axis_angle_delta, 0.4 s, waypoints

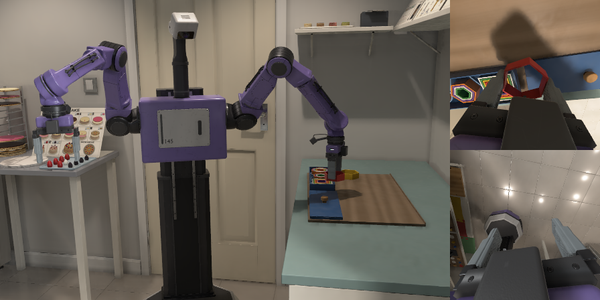R 521 -389 1064, 0 0 -100, 0 -100 0, 94. L 197 588 873, 0 0 -100, 79 -61 0, 70. Camera 1881 -90 1344, -97 14 -20, 14 99 -2

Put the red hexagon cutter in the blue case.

right position: 0.0 0.0 0.0
left position: -15.8 0.9 -0.7; rotation: -0.02 0.04 -1.00 8.9; gripper: 6.1
